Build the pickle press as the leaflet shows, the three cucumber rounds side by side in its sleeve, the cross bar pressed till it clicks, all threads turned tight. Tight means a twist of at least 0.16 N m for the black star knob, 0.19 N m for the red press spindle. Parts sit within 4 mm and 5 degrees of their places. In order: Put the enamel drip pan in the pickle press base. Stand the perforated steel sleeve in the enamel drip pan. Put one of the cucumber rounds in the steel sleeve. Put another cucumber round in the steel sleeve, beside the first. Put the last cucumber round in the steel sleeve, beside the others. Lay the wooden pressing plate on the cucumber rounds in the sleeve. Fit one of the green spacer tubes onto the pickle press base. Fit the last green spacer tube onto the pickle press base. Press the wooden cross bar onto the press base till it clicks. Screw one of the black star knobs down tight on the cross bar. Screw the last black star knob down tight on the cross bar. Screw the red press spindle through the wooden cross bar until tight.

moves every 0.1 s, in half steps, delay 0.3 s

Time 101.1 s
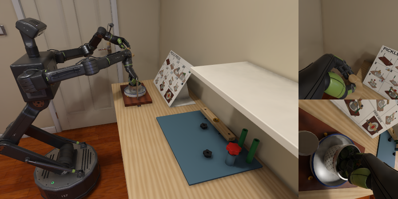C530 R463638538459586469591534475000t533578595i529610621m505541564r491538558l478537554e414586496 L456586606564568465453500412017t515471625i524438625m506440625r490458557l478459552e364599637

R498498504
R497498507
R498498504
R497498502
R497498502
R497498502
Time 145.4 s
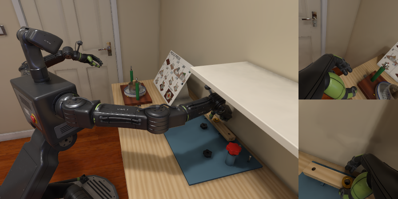C530 R591642450488590542597501526048t515516624i524578625m507578625r490540566l479539559e507597385 L409605564576564493491500400037t515479624i524428626m507428625r490460566l479461560e299603532

hold
R497498500
R496506498t500505500i500496500m500495500
R494518495
R494526495t500505500i500495500m500495500
R496528498t500504500i500496500m500495500
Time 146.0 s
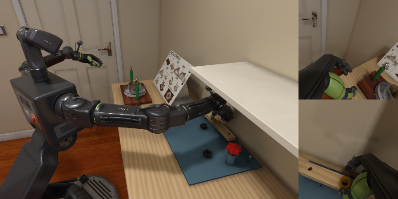C530 R592643449489591541597500526047t515516624i524578625m507578625r490540566l479539559e507597385 L408605564576564493491500400037t515479624i524428626m507428625r490460566l479461560e299603532

R496518501t500503500i500496500m500495500
R496506501t500499500i500496500m500498500
Rm500501500
Rt500507499i499499500m499496499
Rt502524494i499492498m499489496r500500498l500500498
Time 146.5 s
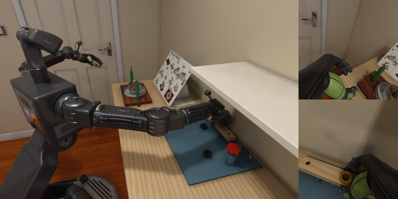C530 R591649449489590541597500526036t515521624i524572625m507571625r490540566l479539559e507600384 L408605564576564493491500400037t515479624i524428626m507428625r490460566l479461560e299603532

Rt503538487i498485496m499482493r500500497l501500497
R498486501t504541484i498481495m499480492
R497464500i498480494m499479492r500500497l501501497
R480446502r500500497
R448444502l500500498e488468440 Le501500502
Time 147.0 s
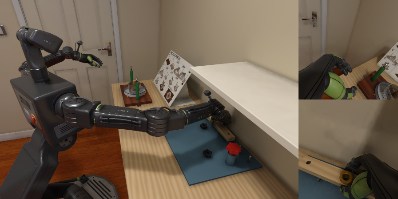C530 R591649449489591541597500526032t515523624i524570625m506570625r490540564l479539557e507600384 L408605564576564493491500400037t515479624i524428626m507428625r490460566l479461560e299603532

R421450502t504540483m500479491r500500497l500500498
R405460503
R399466512r500501497l500501498
R400470521
R403468529
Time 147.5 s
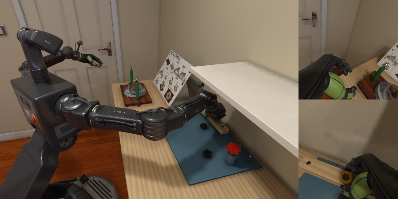C530 R579638449490591541597500525032t515523624i524570625m506570625r490540560l479540554e504594373 L408605564576564493491500400037t515479624i524428626m507428625r490460566l479461560e298603532

R406466536r500501499l500501499
R408464547
R412464552498498501500
R414464555r499501499e510480525
R416464554
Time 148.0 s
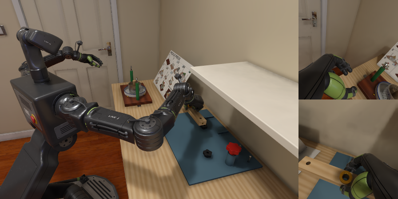C530 R552629456490590541597499525031t515524624i524570625m506570625r490541557l478541552e499594361 L408605564576564493491500400037t515479624i524428626m507428625r490460566l479461560e299603532

R414464555
R414466555
R416466554
R417464556
R419464559e512466567
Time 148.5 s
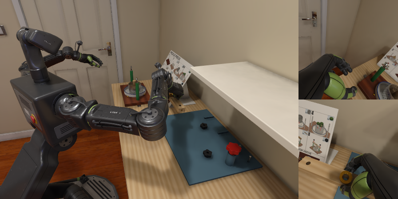C530 R529621471490591541597499525031t515524624i524570625m506570625r490542556l478542551e502589368 L408605564576564493491500400037t515479624i524428626m507428625r490460566l479461560e299603532

R423464564e508458575
R429466569500498503500e503458585
R437466573e498462592
R446464579e492462593
R454468581
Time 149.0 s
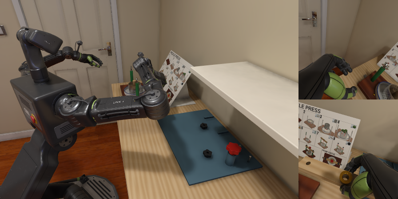C530 R507612488490591541597499526031t515523624i524570625m506570625r490542556l478542551e505581385 L408605564576564493491500400037t515479624i524428626m507428625r490460566l479461560e299603532

R464472571
R474480557
R484486533
R495492511
hold
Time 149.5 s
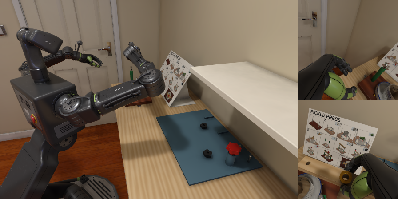C530 R494604509489591540597500526031t515524624i524570625m506570625r490542556l478542551e503572410 L408605564576564493491500400037t515479624i524428626m507428625r490460566l479461560e299603532

hold
hold
hold
hold
hold
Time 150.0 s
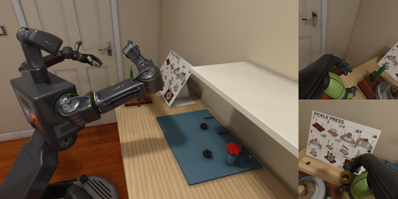C530 R493603513489591541597500526031t515524624i524570625m506570625r490542556l478542551e502571415 L408605564576564493491500400037t515479624i524428626m507428625r490460566l479461560e298603532

R501496494
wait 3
B503504500
B510514499
B518527498
B524535497
